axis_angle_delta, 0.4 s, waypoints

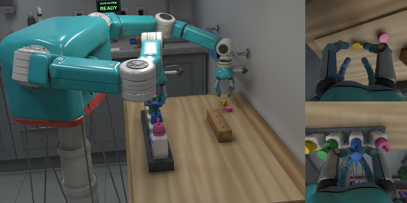R 334 -10 210, 1 1 -100, -49 -87 -1, 22, tips 0 -17 122, 18 0 123, 0 18 122, -18 0 122. L 551 463 71, 1 0 -100, 72 -70 1, 46, tips 0 30 123, 30 0 123, 0 -30 123, -30 0 123. Base. Camera 609 -1228 730, -21 90 -38, 98 21 -5

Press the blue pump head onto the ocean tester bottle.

right position: 0.0 0.0 -0.6; gripper: 0.6; thumb: 0.0 2.7 -1.9; index: -3.6 0.0 -2.8; middle: -0.2 -3.6 -2.9; ring: 3.5 0.0 -2.8
left position: 0.0 0.0 0.0; gripper: 4.6; thumb: 0.0 0.0 0.0; index: 0.0 0.0 0.0; middle: 0.0 0.0 0.0; ring: 0.1 0.0 0.0
base: 0.0 0.0 0.0
